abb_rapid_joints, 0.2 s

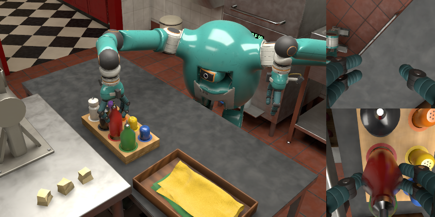R joints 125 65 -77 67 -79 101 60, 622 -280 135, 0 0 -100, -87 50 0, 44, tips 0 -30 145, 12 31 146, -12 31 146. L joints 134 90 -76 112 -64 102 65, 437 268 185, 1 0 -100, 98 17 1, 49, tips 0 34 145, 12 -33 146, -12 -33 146. Torso joints 360. Base. Camera 1552 228 902, -78 -26 -57, -33 95 0
T_ROB_R: MoveAbsJ [124.8,65.1,-77.3,66.6,-79.0,101.1,60.4], vmax, fine, tool0;
T_ROB_R: g_MoveTo 43.6;
T_ROB_R: Set_thumb [0.0,-29.7,144.8];
T_ROB_R: Set_index [11.5,30.9,146.3];
T_ROB_R: Set_middle [-11.5,31.0,146.3];
T_ROB_L: MoveAbsJ [134.4,89.7,-76.4,112.4,-63.7,102.2,65.5], vmax, fine, tool0;
T_ROB_L: g_MoveTo 49.0;
T_ROB_L: Set_thumb [0.0,33.5,145.4];
T_ROB_L: Set_index [11.5,-32.5,146.4];
T_ROB_L: Set_middle [-11.5,-32.6,146.3];
Set_torso [359.6];
Set_base [0.0,0.0,0.0];

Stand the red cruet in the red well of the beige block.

T_ROB_R: MoveAbsJ [124.7,65.1,-77.3,66.8,-79.0,101.0,60.6], vmax, fine, tool0;
T_ROB_R: g_MoveTo 28.6;
T_ROB_R: Set_thumb [0.0,-9.1,138.7];
T_ROB_R: Set_index [11.5,13.9,142.3];
T_ROB_R: Set_middle [-11.5,14.2,142.3];
T_ROB_L: g_MoveTo 49.4;
T_ROB_L: Set_thumb [0.0,32.9,145.4];
T_ROB_L: Set_index [11.5,-32.0,146.3];
T_ROB_L: Set_middle [-11.5,-32.9,146.3];
